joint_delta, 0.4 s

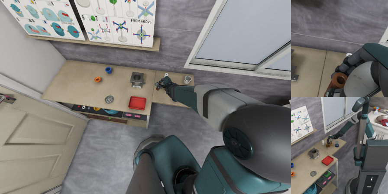R joints -67 23 123 -12 43, 244 522 145, -27 41 -87, 83 56 0, 18, tips 15 27 124, 21 59 125, 4 62 125. Torso joints 628. Base. Head 61 64. Camera -30 228 739, 21 39 -90, 88 -48 0

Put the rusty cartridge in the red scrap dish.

R392466553487495484t502526491i499484493m500491496 B500500500
